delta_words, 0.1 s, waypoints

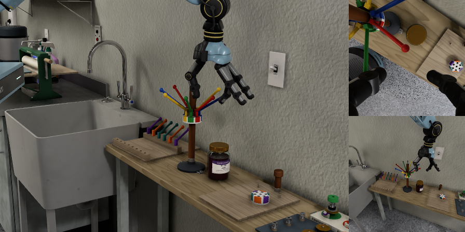R 115 310 1462, -3 99 10, 88 7 -47, 66, tips 0 -46 176, 30 125 156, 0 44 178, -30 122 159. Camera 612, 0 25 97, 100 -1 0

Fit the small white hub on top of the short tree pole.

R right 40 down 33 near 37 tipnear 1 ccw 33 open 1t500499500i500500500m500500500r500503497
